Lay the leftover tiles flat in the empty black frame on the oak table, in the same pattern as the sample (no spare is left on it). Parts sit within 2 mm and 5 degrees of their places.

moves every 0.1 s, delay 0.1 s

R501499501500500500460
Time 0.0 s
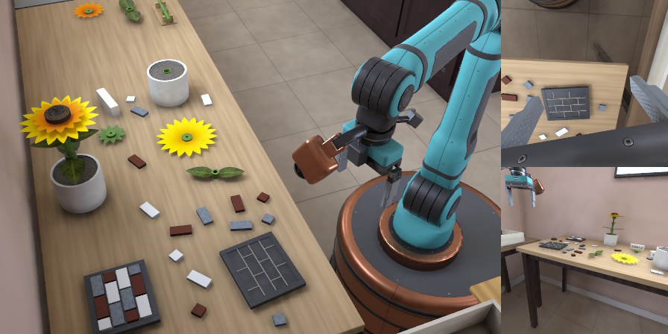C544 R551690433500600500559500419110

R497502503499498501460
R491507506498495502466
R481515511497491504500
R472524516495487506500
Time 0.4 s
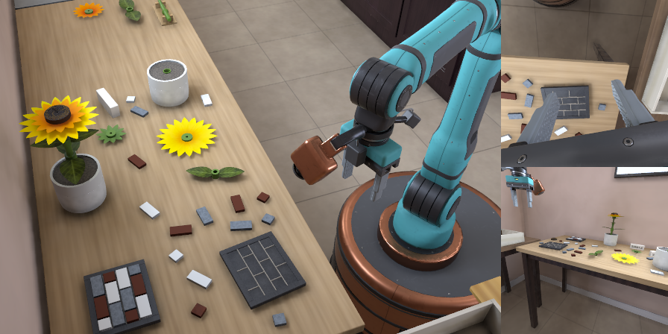C544 R548692434498600498563500423064

R464531521493483508500
R459535524492481509500
R456538526491479509500
R454539526490478509500
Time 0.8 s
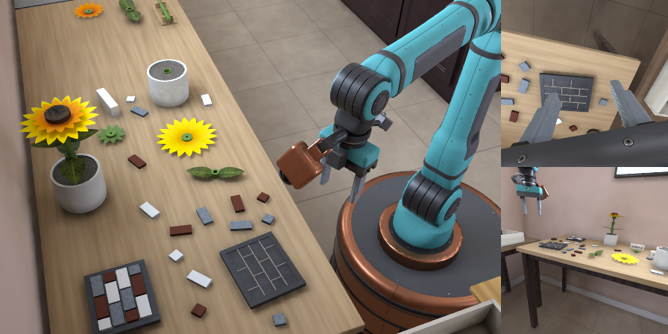C544 R538701440492599490576500434064

R453540527489478508500
R453540527489478508500
R453540528489478507500
R453540528488478507500
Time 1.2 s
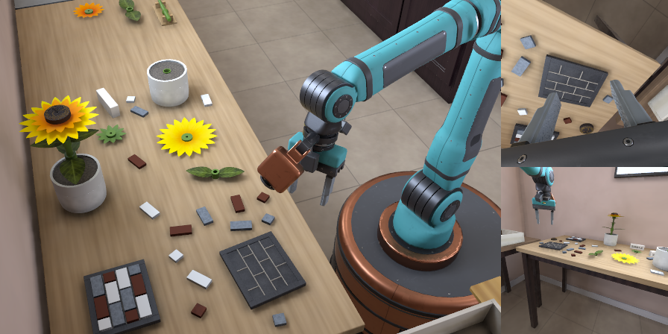C544 R523714447489597477589499454064

R453540528488478506500
R453540528487478505500
R453540528488478505500
R453540528487478504500
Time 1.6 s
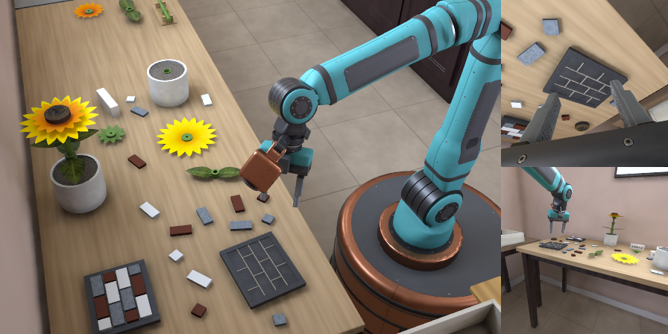C544 R509726455491592462597499476064

R456538527488479503500
R459535525489481502500
R465530521490484501500
R472524517492487501500
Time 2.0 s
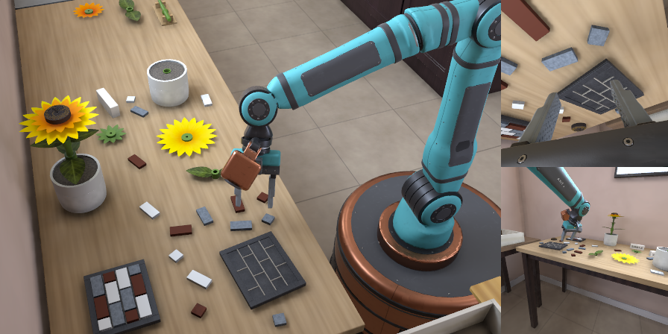C544 R496737462499586450600500496064

R481516512494491501500
R490509507
R496503503499497500500
hold
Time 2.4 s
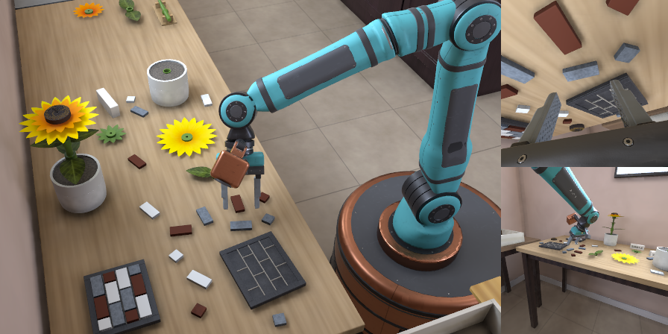C544 R491742465502584445600500504064

hold
hold
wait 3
R502497500
R503497500
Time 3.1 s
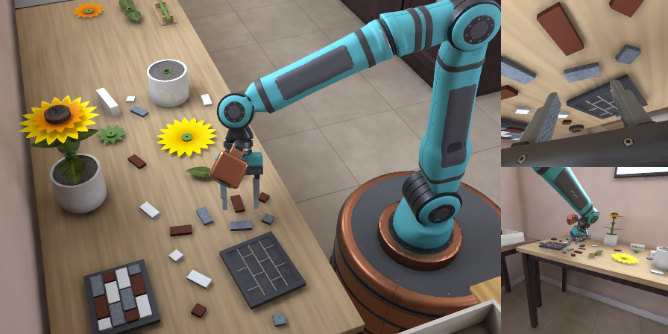C544 R491742466503584446600500505064

hold
hold
hold
R501500499
R501508494
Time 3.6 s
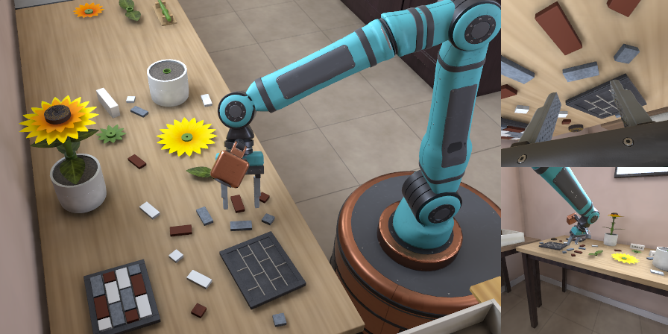C544 R491742465503584446600500505064

R501516489
R501523485500499500500
R501525485
R501521487
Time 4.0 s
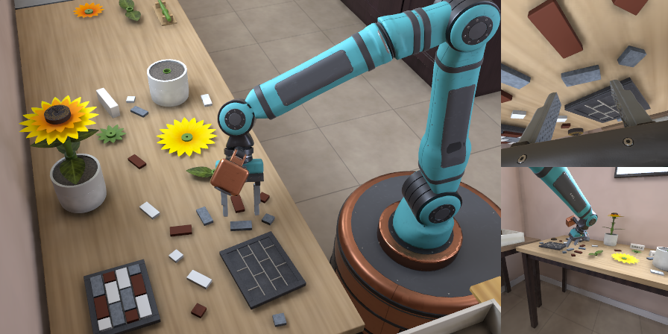C544 R491748461504584446600500506064

R500515491500499501500
R501508494
hold
R501501498
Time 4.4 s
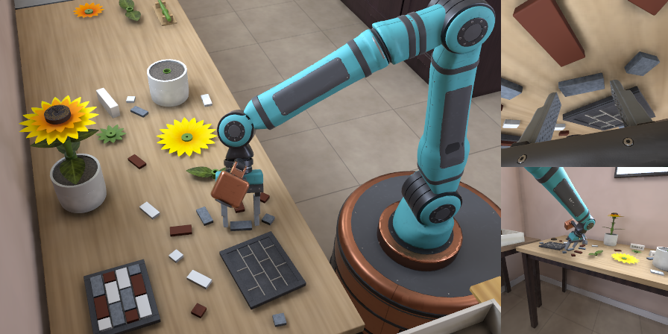C544 R491751460503584446600500507064

R501500499500500500487
hold
R501499500
R501499500500500500497
R501498500
R501493500
R501488500
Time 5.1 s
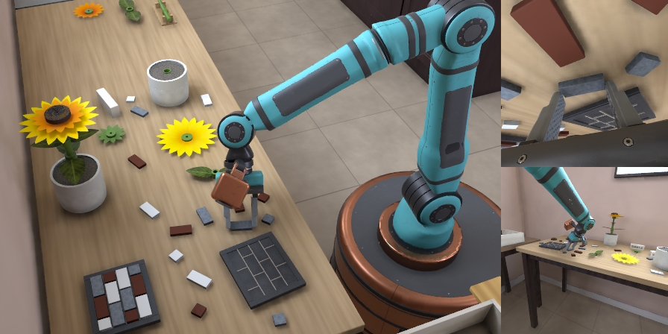C544 R491751459504584446600500507052

R501481500
R501478500
R501482500
hold
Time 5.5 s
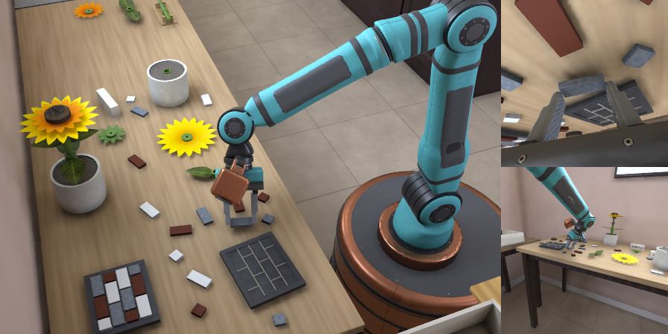C544 R491747459503584446600500507052

hold
hold
hold
R501493497500504500500
R500489493500509500500
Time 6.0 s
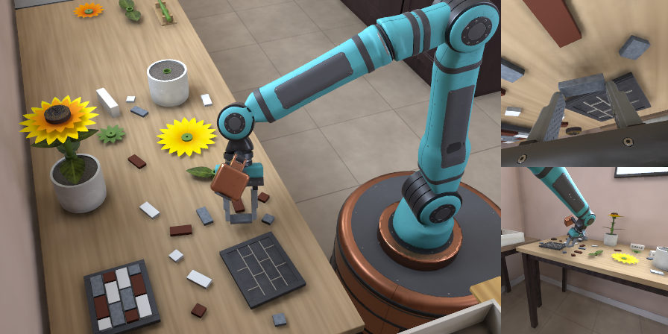C544 R491745459504584446600500507052

R499486487500516500500
R498487483500520500500
R498489481499523500500
R498492480499524500500
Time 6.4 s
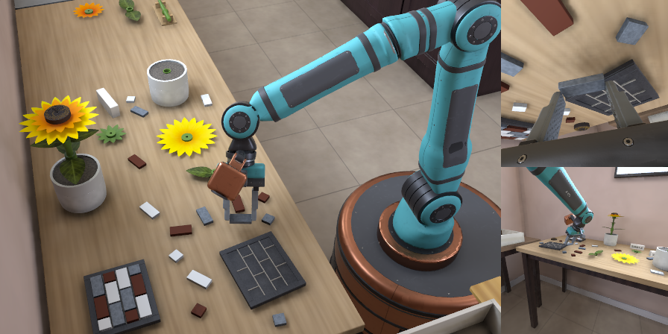C544 R490742456496584446600500491052

R498495479499525501500
R497496479500525501500
R497497479500525501500
R497497480500525501500
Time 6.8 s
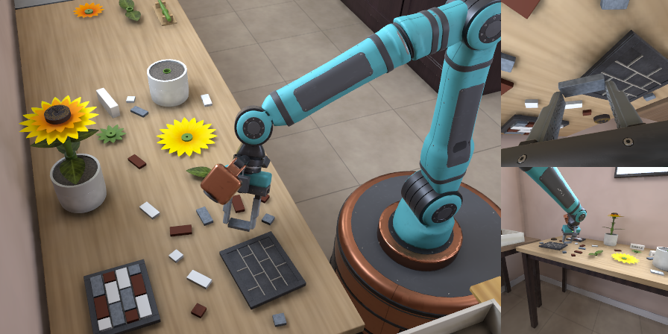C544 R489741450482584448594500466052

R498497480500525500500
R499497480500525500500
R498498480500526500500
R498499480500526501500
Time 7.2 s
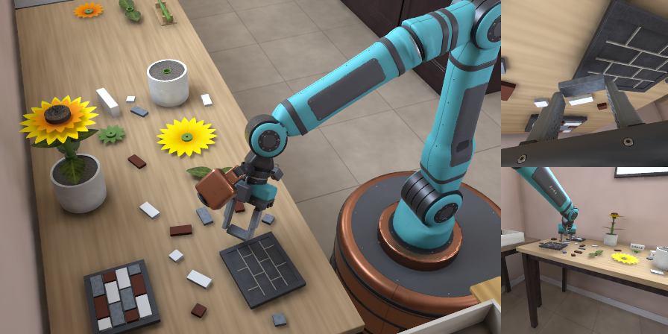C544 R489740444469584455582499443052

R498500480500525501500
R498500480500525501500
R498501481499523501500
R498502483499521501500
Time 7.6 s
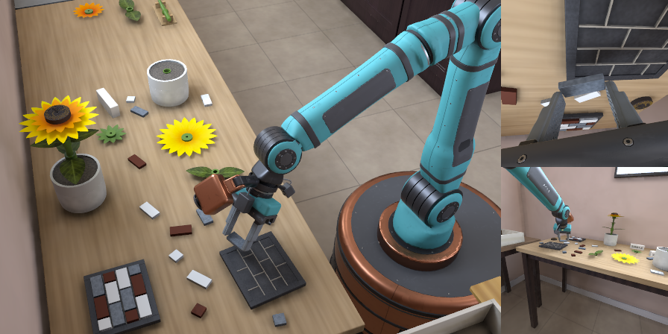C544 R488741438459584465564500423052

R499505486499517501500
R499508490500514500500
R500510494500510500500
R500510498500507500500
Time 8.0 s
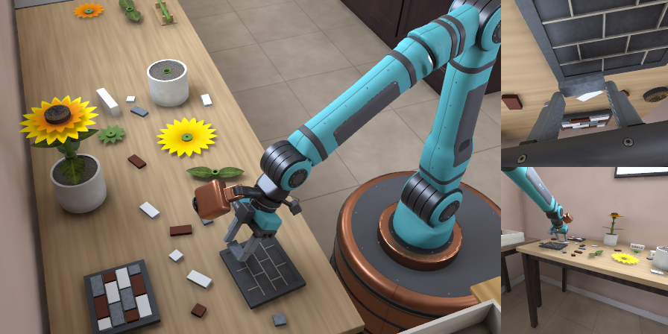C544 R487743433452584473549500413052

R501507500
R501503501500502500500
hold
hold
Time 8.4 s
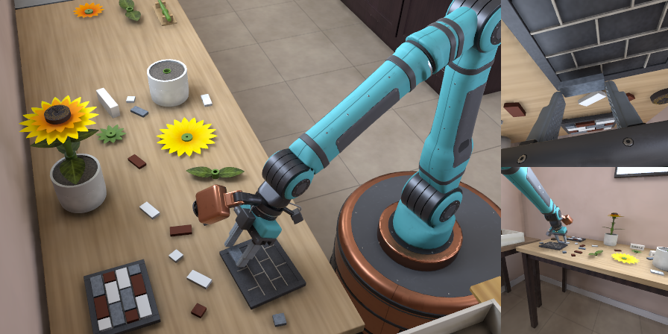C544 R487745433451584475545500411052

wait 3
R500499501
hold
hold
R500503501
R501506501
R501508501
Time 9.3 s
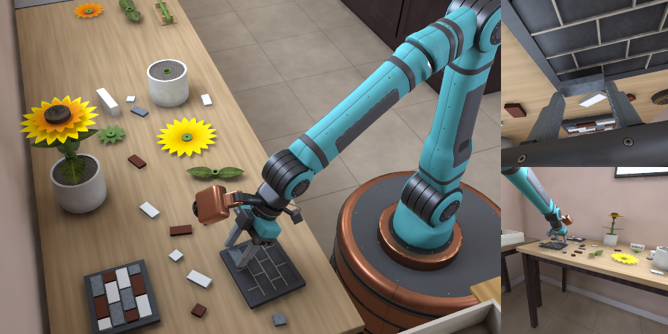C544 R487746433451584475545500411052

R501507501
R500505500
R500504500
hold
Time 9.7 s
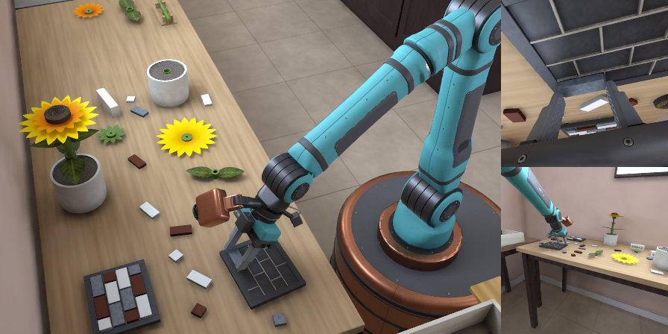C544 R487748433451584475545500411052

hold
hold
R501499500500501500508
hold
hold
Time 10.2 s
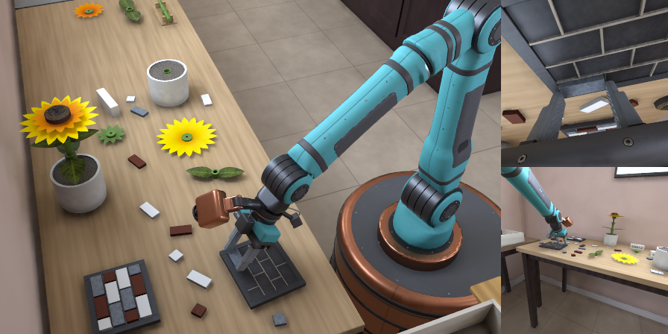C544 R487749433451584476545500411060

R501499501500500500500
R500498501
R500492501
R499486501500499500476
R493478503500497500500
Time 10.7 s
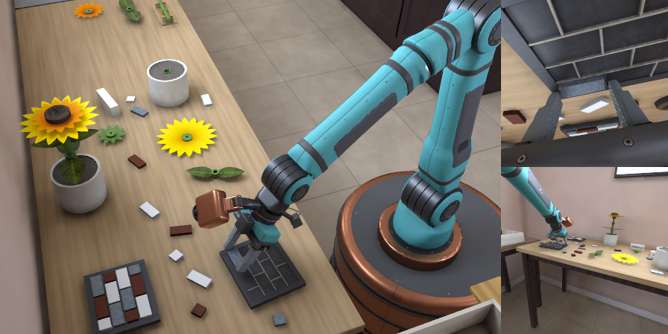C544 R487748433451584476545500411060

R484475506500493501500
R469478510499488501500
R458484513499484501500
R449491516499481501500
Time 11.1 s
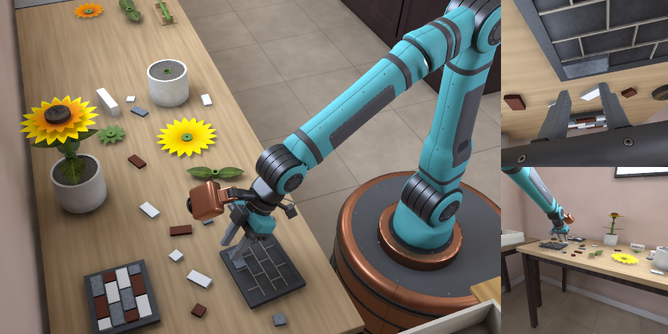C544 R482742435453584472551500414036

R447495517499480501500
R449499517499481502500
R454501516499483502500
R463504513499486502500
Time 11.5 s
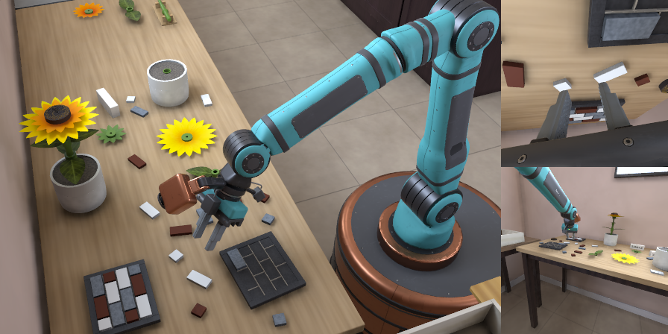C544 R466740439459583462567500426036

R472505510499489501500
R482504506
hold
hold
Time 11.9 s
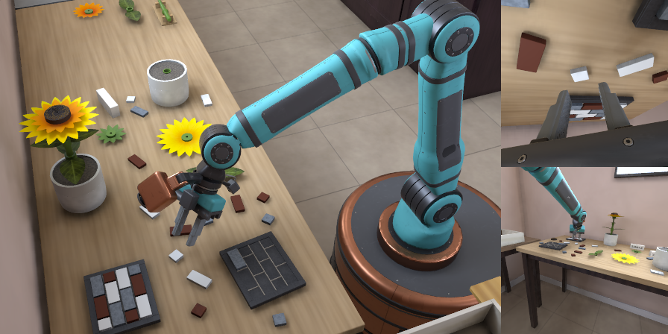C544 R457742442463582457575500434036

hold
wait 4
R502499499
hold
hold
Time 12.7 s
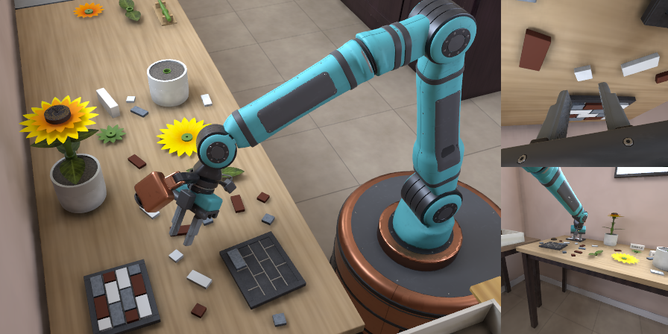C544 R456742442463582457575500434036

R497506496
R494514492500501500500
R490521488
R490523487500502500500
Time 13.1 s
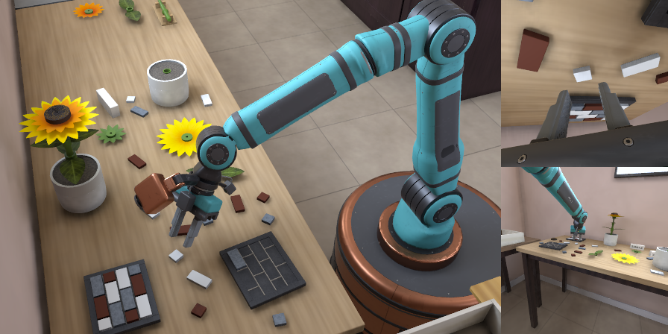C544 R455745441463582457575500434036

R492519490
R494514492
hold
hold
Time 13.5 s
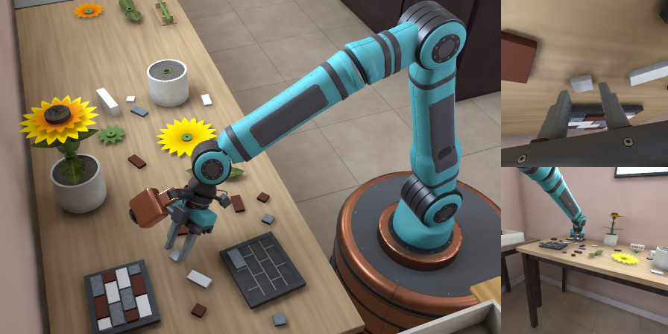C544 R453751438462582458574500433036

hold
R501499500500500500486
hold
hold
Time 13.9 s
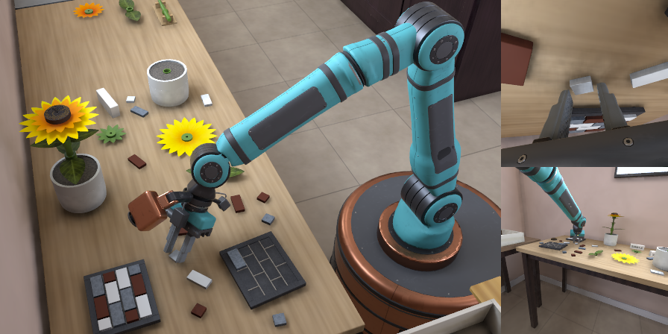C544 R452751437462582458574500433024

R501499500
hold
R501494500
R502488499
R506478497500502500500
R513471493500503500500
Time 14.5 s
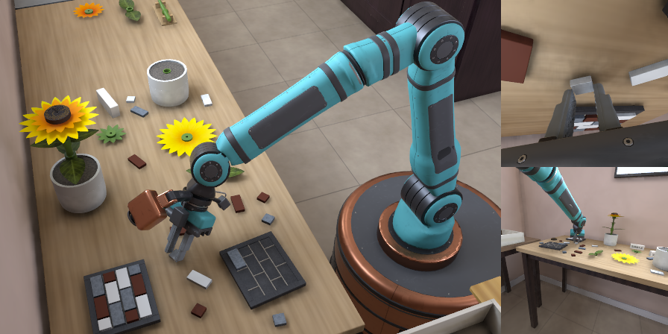C544 R452749437462582458574499433024

R526468485500506500500
R539470478500509500500
R549477472501511500500
R556484468500512500500
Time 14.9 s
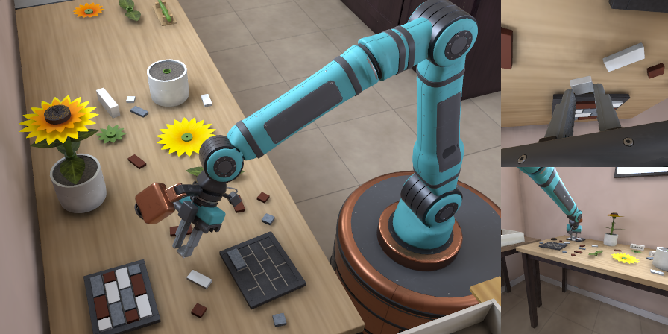C544 R462741432459583461569499427024

R558490466500513501500
R559495466500513500500
R559497466500513500500
R558500466500513500500
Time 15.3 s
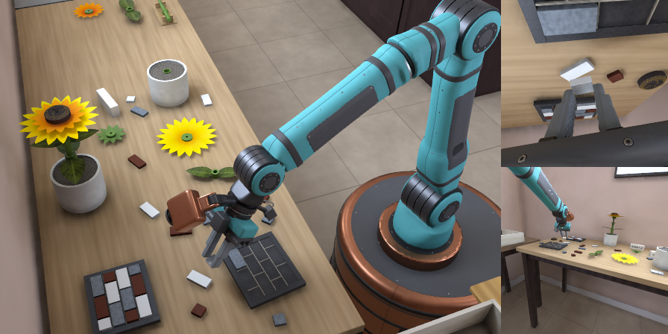C544 R479739422454583467558500419024

R555502468500512500500
R549505472500511500500
R538509479500509500500
R527514485
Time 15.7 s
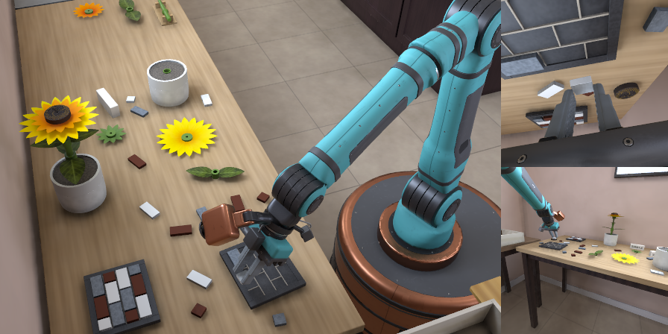C544 R495741413450582474547501412024

R515515492499504500500
R508514496
R503509499
hold
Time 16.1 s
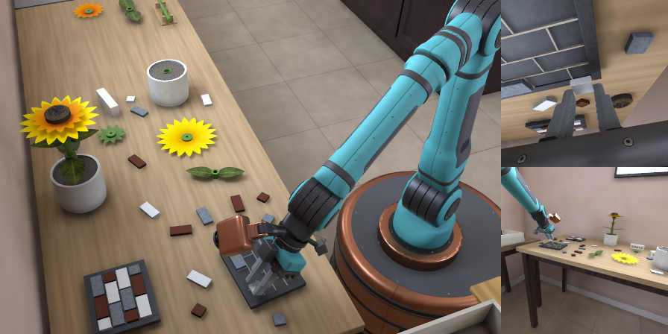C544 R498745411449582474545500411024

hold
hold
R501499501
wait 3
R500499501
hold
hold
R500502502
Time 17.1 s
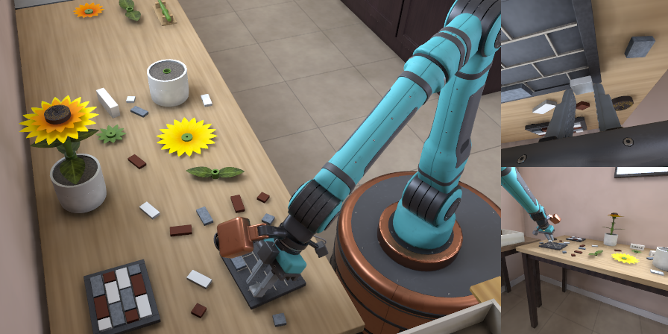C544 R498745411449582474545500411024

R500505502
R500507502
R500507501
R500505501
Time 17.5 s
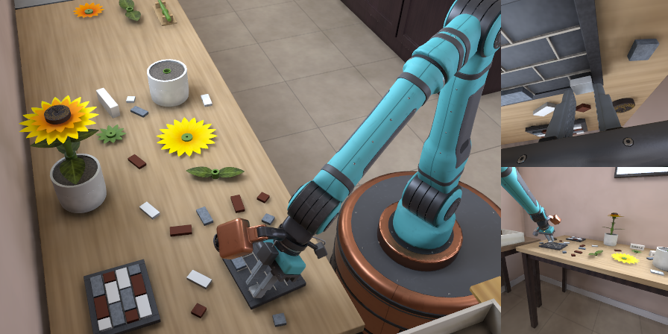C544 R498747411449582474545500411024

R500504500
hold
hold
R501499501
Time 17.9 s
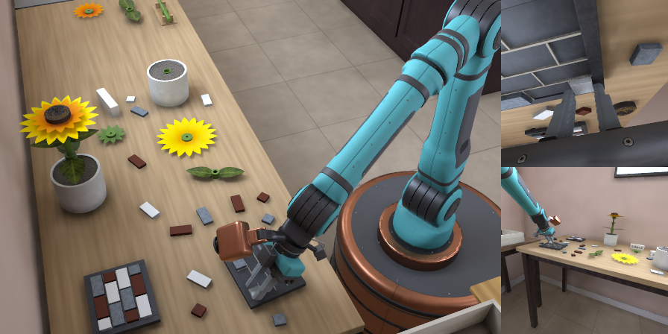C544 R498748411449582474545500411024

hold
hold
R501499501500500500508
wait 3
R500495500
R500489500
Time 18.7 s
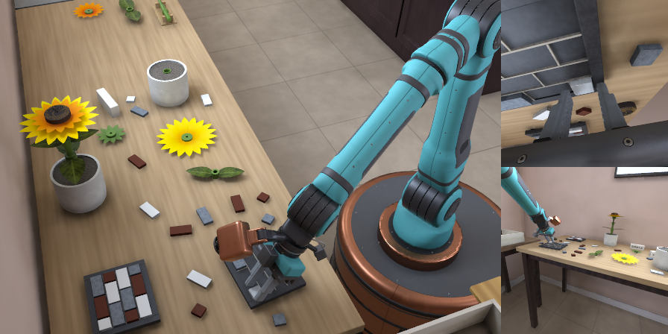C544 R498749411449582474545500411032

R497481504500497500532
R491474512500492500500
R483473521500486500500
R475476529500480500500
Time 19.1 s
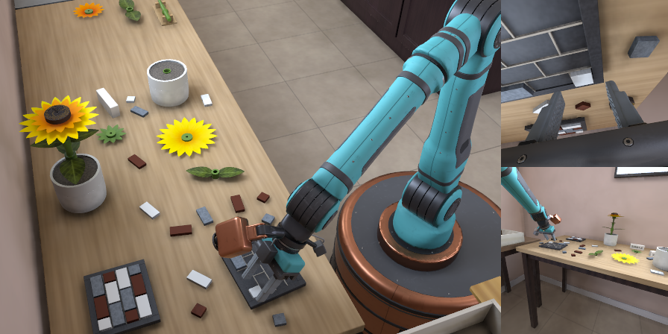C544 R497744413451582473548500412064

R471481534500476500500
R468487537500474500500
R468491539500473500500
R467494539500473501500
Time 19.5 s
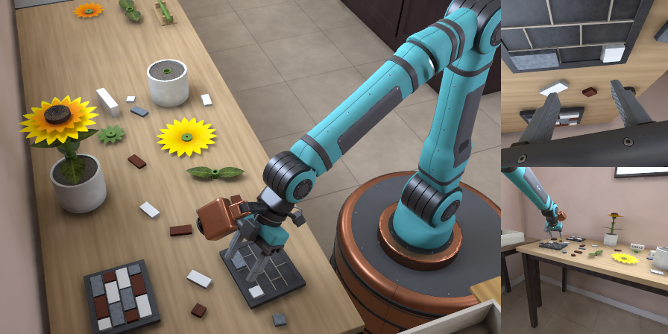C544 R488738422459583462568500426064

R468496539500472501500
R468498539500472501500
R468498539499472500500
R468498540499473500500
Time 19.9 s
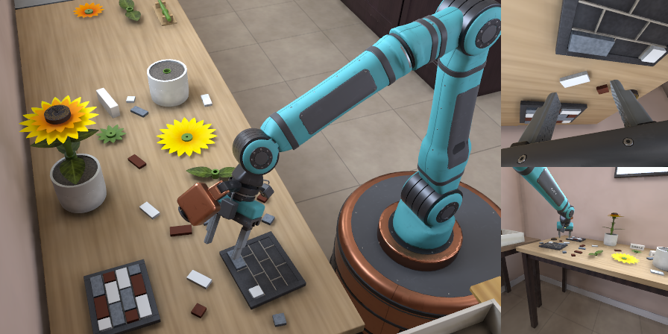C544 R478738434471583452586500448064

R468499539500473500500
R469500539500473500500
R468501539500473500500
R468503540500473500500
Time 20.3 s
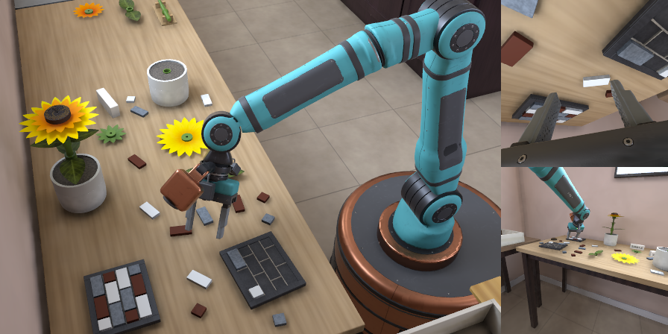C544 R467738447488583445597500478064

R470504538500474500500
R473507536500476500500
R477508530500479500500
R481509525500483500500
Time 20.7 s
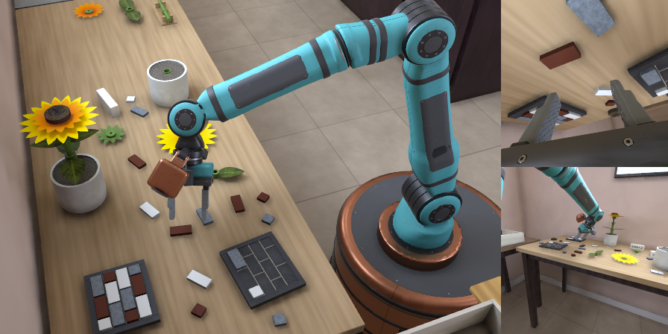C544 R457740458502583444600500504064

R487507517500488500500
hold
hold
R500499501
